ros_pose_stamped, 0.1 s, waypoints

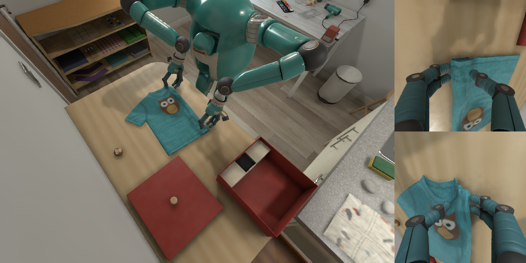R 380 -20 35, 38 -9 -92, -90 19 -39, 34, tips 0 -26 145, 12 25 147, -12 25 146. L 442 296 35, 36 -7 -93, 91 -20 37, 34, tips 0 26 146, 12 -25 147, -12 -25 146. Base. Camera 821 573 799, -37 -32 -87, -68 74 1
right_pose: {position: {x: 0.3803, y: -0.0204, z: 0.0353}, orientation: {x: -0.616, y: 0.762, z: -0.158, w: 0.119}}
right_gripper: {position: 0.0345}
right_thumb: {thumb_x: 0.0000, thumb_y: -0.0263, thumb_z: 0.1453}
right_index: {index_x: 0.0115, index_y: 0.0250, index_z: 0.1467}
right_middle: {middle_x: -0.0115, middle_y: 0.0255, middle_z: 0.1462}
left_pose: {position: {x: 0.4417, y: 0.2955, z: 0.0353}, orientation: {x: 0.766, y: 0.615, z: 0.120, w: 0.145}}
left_gripper: {position: 0.0342}
left_thumb: {thumb_x: 0.0000, thumb_y: 0.0261, thumb_z: 0.1455}
left_index: {index_x: 0.0115, index_y: -0.0253, index_z: 0.1467}
left_middle: {middle_x: -0.0115, middle_y: -0.0250, middle_z: 0.1464}
base: {forward: 0.0000, left: 0.0000, turn_left: 0.000}

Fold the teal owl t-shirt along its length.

right_pose: {position: {x: 0.3802, y: -0.0204, z: 0.0388}, orientation: {x: -0.616, y: 0.764, z: -0.153, w: 0.118}}
right_gripper: {position: 0.0343}
right_thumb: {thumb_x: 0.0000, thumb_y: -0.0262, thumb_z: 0.1453}
right_index: {index_x: 0.0115, index_y: 0.0256, index_z: 0.1466}
left_pose: {position: {x: 0.4416, y: 0.2956, z: 0.0384}, orientation: {x: 0.765, y: 0.616, z: 0.115, w: 0.147}}
left_gripper: {position: 0.0348}
left_thumb: {thumb_x: 0.0000, thumb_y: 0.0269, thumb_z: 0.1455}
left_index: {index_x: 0.0115, index_y: -0.0255, index_z: 0.1469}
left_middle: {middle_x: -0.0115, middle_y: -0.0254, middle_z: 0.1466}
